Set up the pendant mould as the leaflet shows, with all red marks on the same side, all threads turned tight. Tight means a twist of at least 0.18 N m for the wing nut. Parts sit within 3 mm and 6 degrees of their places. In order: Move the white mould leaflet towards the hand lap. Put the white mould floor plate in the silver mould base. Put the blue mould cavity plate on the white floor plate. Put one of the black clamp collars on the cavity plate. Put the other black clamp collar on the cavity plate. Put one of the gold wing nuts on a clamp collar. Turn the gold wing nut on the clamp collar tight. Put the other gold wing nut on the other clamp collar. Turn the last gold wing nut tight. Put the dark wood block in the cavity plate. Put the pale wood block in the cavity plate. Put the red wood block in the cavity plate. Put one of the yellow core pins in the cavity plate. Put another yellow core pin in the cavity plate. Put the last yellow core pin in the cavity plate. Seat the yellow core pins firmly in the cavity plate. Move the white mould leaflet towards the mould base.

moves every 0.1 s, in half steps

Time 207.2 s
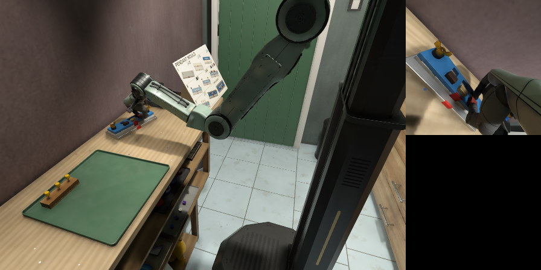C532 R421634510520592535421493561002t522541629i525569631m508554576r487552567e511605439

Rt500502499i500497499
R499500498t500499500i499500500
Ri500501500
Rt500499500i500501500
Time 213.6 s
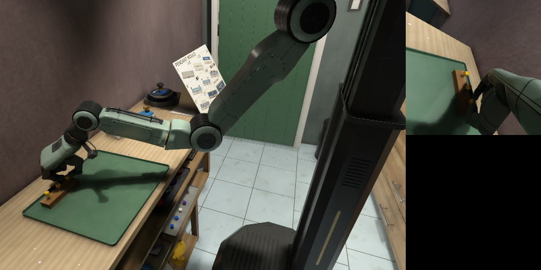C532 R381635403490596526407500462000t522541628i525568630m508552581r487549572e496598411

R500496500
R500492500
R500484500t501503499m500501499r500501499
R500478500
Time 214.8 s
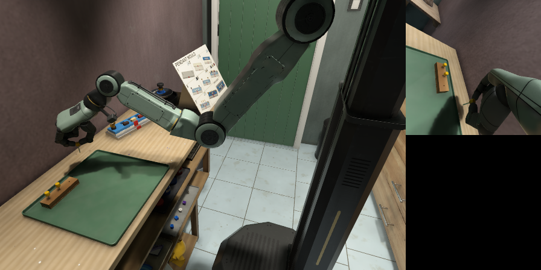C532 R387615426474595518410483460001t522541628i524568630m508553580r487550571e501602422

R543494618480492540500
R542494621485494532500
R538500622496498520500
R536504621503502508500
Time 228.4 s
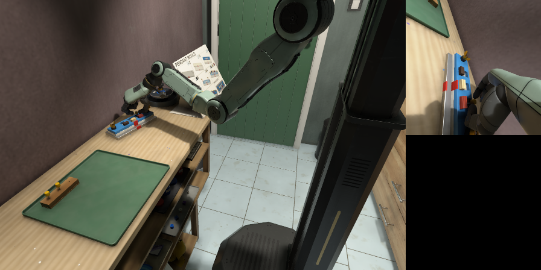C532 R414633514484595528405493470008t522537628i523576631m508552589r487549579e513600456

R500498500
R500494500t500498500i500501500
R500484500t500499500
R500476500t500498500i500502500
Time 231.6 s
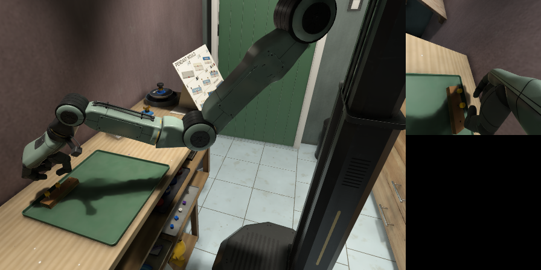C532 R377625394490596526407500464012t522534628i524578631m508552589r487549580e491593406

hold
R501522502
R501542502t500501500i500498499
R501548502
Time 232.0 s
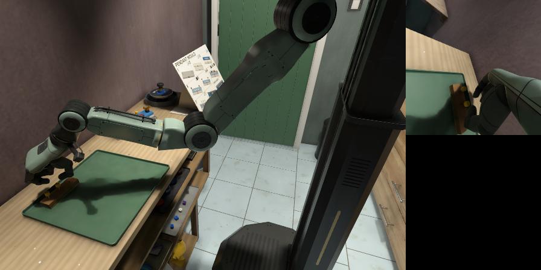C532 R377631394490596526407500464011t522535628i524578630m508552589r487549580e492594407

R501538502t500503499i500497499m500500497r500500497
R500522500t500500501i500500501m500500501r500499500
R500506500t500501500i500498500m500500499r500500499
Rt500500501i500500501m500500502r500500502
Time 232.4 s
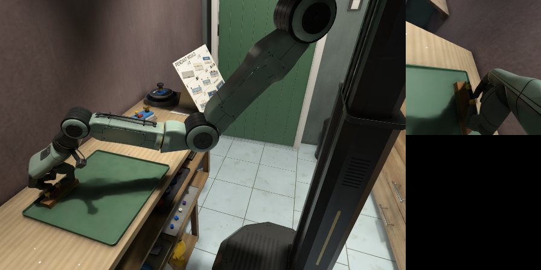C532 R377635394490596526407500464009t522536629i524576631m508552588r487548579e493595407

Rt500501499i500498499r500500501
Rt500502499i500497499m500500498r500500498
Rt500502500i500497500m500501500r500500501
Rt500504501i500496501r500500501
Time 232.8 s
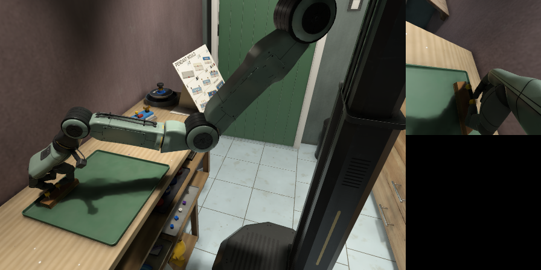C532 R377635394490596526407500464006t522538628i524573630m508552588r487548579e493595407

Ri500496501m500500502
Ri501495500
Rt500503500i501494500
Rt500504500i501494500
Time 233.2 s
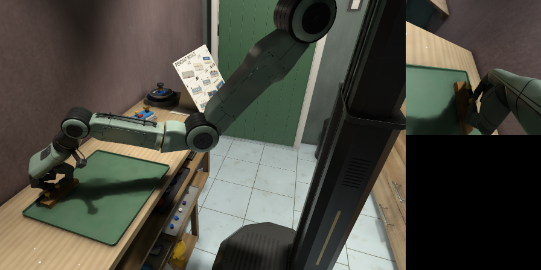C532 R377635394490596526407500464000t522541630i525568632m508552590r487548580e493595407

Rt500501499i500499499m500500499r500500499
Rt501502498i500499498m500500497r500500497
Rm500500496r500500496
Rt501504498i501496498m500500496r500500496
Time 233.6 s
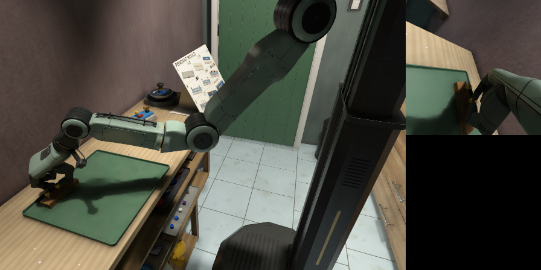C532 R377635394490596526407500464000t523541629i524568631m508552586r487548577e493595407

Rt500504499m500500496r500500496
Rm500500496r500501497
Rm500500497r500501498
Rt500503499i500497499
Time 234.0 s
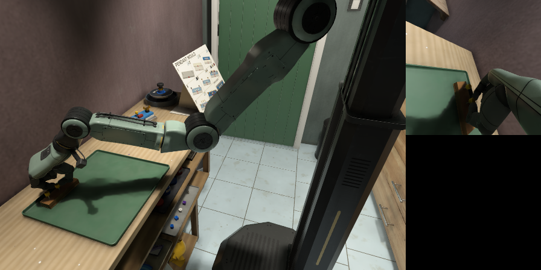C532 R377635394490596526407500464000t522542629i525568631m508552582r487549573e493595407

Rt500501500i500499500m500500501
Rt500499500i500501500m500500502r500499501
hold
Rt500499499i500501499
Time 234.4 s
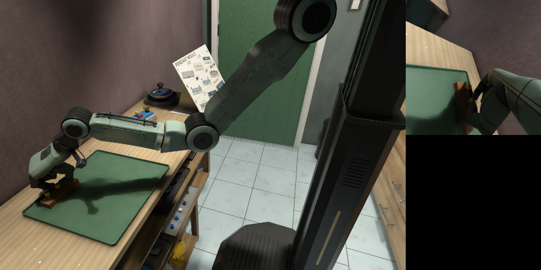C532 R377635394490596526407500464001t522541629i525569631m508552583r487548574e493595407

Rt500499500
Rt501496500i500503500
Rt500493500i499508500m500500502r500500502
Rt500494500i499508500m500500504r500500504
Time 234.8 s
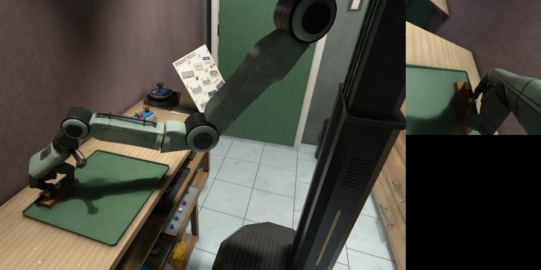C532 R377635394490596526407500464009t522536629i524575630m508552585r487548575e493595407

Rt500497500m500500504r500500504
Rm500500503r500500503
Rm500500502r500500502
hold
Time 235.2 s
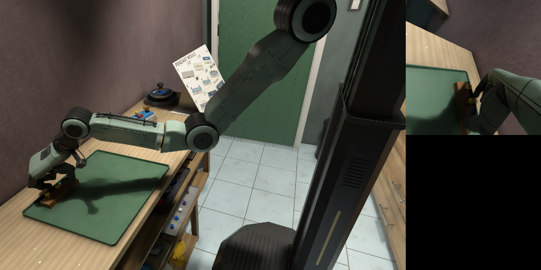C532 R377635394490596526407500464012t522534629i524578630m508552589r487548579e493595407

Rm500500501r500500501
hold
R500498500
R500492500
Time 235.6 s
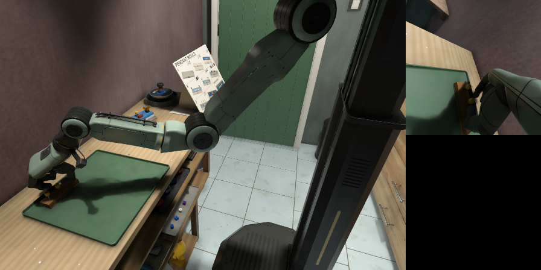C532 R377634394490596526407500464012t522534629i524578630m508552589r487548579e493595407

R500484500
R500472500
R500464500
R500464500
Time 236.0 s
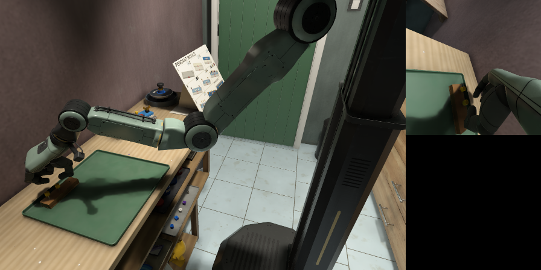C532 R377628394490596526407500464012t522534629i524578630m508552589r487548580e492595407

R500468500
R500480500
hold
hold
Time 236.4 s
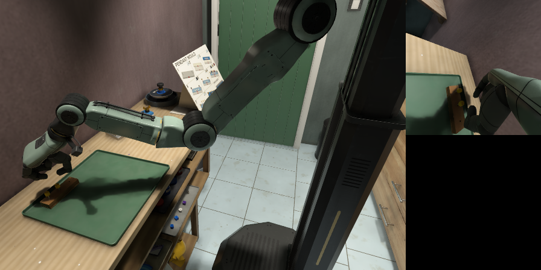C532 R377625394490596526407500464012t522534629i524578630m508552589r487548580e491594407

hold
hold
R501522496
R504542492t500502500i500498500
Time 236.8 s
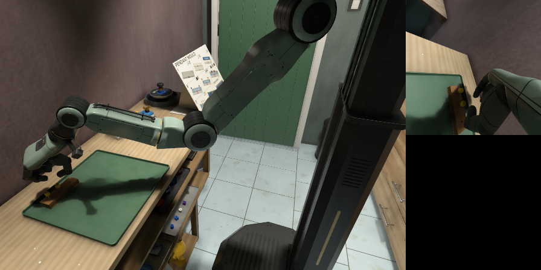C532 R378628394490596526407500464012t522534629i524578630m508552589r487548580e491594407

R504548494
R501538497t500503499i500497499m500500497r500501497
R500522500t500499500i499500500m500500501r500500501
Rt500501499i500498499m500500499r500500499
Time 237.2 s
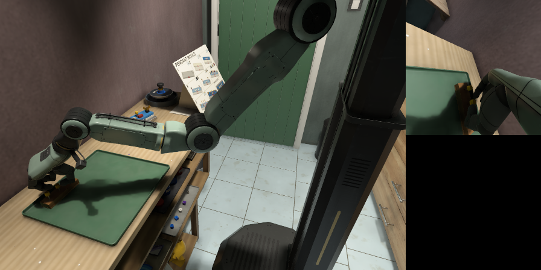C532 R378635393490596526407500464009t522536628i524576630m508552589r487548579e493595406

Rt500500501i500501501m500500502r500500502
Rt500501500i500499500r500500501
Rt500502499i500498499m500500498r500500498
Rt500502500i500497500m500501500r500500501
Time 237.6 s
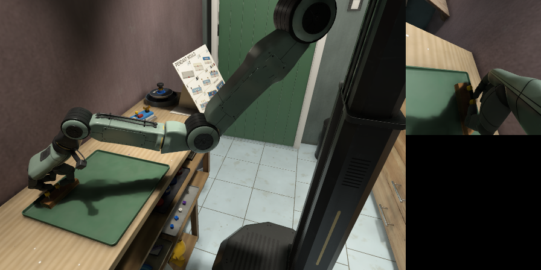C532 R378635393490596526407500464007t522537628i524574630m508552588r487548578e493596406

Rt500504500i501496500m500500501r500500501
Ri500496501
Ri501496500
Rt500503500i500495500
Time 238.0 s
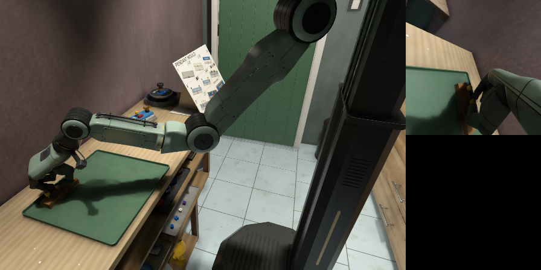C532 R378635393490596526407500464002t522540628i524570631m508552590r487548580e493596406

Rt500499500i500498500
Rt500500499i500499499m500500499r500500499
Rt500501498i500499498m500500496r500500496
Rt500504499i500497499
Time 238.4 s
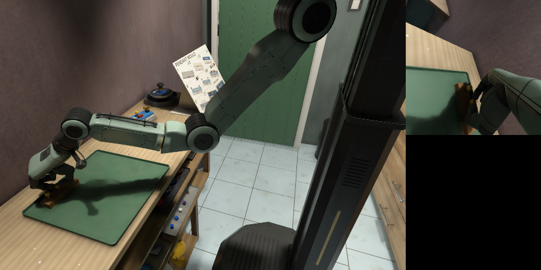C532 R378635393490596526407500464001t522540628i524569630m508552587r487549578e493596406

Rm500500496r500500496
Rm500500496r500500497
Rm500500496r500500497
Rm500500497r500501497
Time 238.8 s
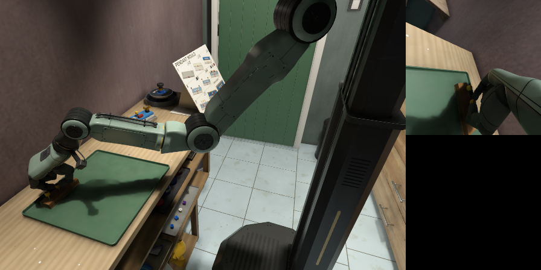C532 R378635393490596526407500464000t522541628i524569631m508552582r487549574e493596406

Rm500501497
R500496500
R500492500
R500486500
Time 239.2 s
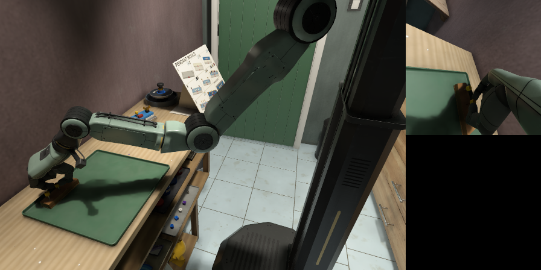C532 R378634393490596526407500464001t522541629i524569631m508553580r487549572e493595406

R500478500
R500470500
R501464504
R505452515
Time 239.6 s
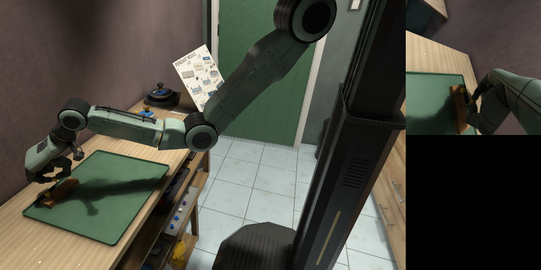C532 R378626394490596526407500464001t522541629i524569631m508553580r487549572e492595406

R509444535
R519448570497500503500
R527460601493498511500
R533476613483494527500
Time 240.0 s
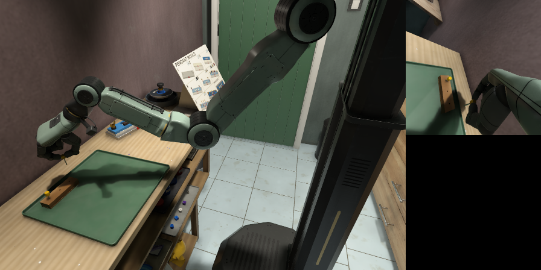C532 R382616410482596522408491463001t522541629i524569631m508553580r487549572e495597413

R536488615477490539500
R538494616480490540500
R538496622484494535500
R536500623492498521500
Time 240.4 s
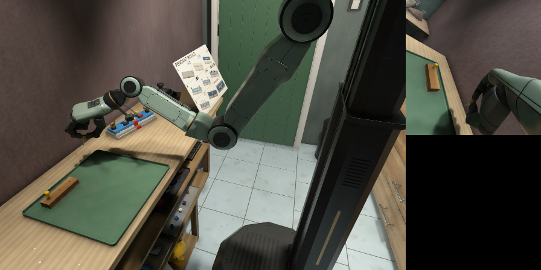C532 R389614435456590507416462461001t522541629i524569631m508553580r487549572e512608427

R532502624501500508500
R530502623506502500500
R529502621509504495500
R529504619510508484500
